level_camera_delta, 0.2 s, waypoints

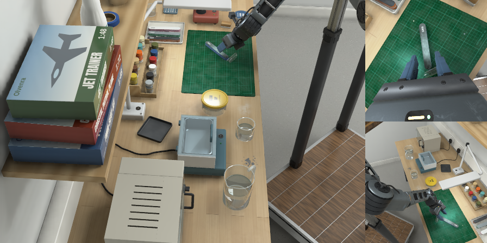R 194 1185 1642, -35 80 48, 80 -1 60, 44. Camera 1245, 1 71 71, 100 -1 0

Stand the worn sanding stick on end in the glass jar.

R496516505500500500497
